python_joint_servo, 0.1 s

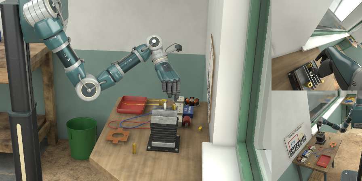R joints 25 -1 -17 98 -33 -107 66, 567 -143 218, 7 0 -100, 47 -88 3, 15, tips 14 26 125, 15 68 125, 7 43 74, -10 40 66, -22 39 59. Torso joints 876. Base. Camera 474 -1678 829, -3 93 -36, 100 4 0
arm.servo_j([0.441, -0.021, -0.305, 1.703, -0.573, -1.873, 1.155])
arm.gripper.move(0.015)
arm.move_thumb(0.014, 0.026, 0.125)
arm.move_index(0.015, 0.068, 0.125)
arm.move_middle(0.007, 0.043, 0.074)
arm.move_ring(-0.010, 0.040, 0.066)
arm.move_little(-0.022, 0.039, 0.059)
torso.move(0.876)
base.move(0.000, 0.000, 0.000)

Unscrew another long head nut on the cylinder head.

arm.servo_j([0.489, -0.015, -0.335, 1.561, -0.532, -1.916, 1.276])
arm.move_thumb(0.015, 0.026, 0.125)
arm.move_index(0.015, 0.067, 0.125)
arm.move_ring(-0.010, 0.041, 0.065)
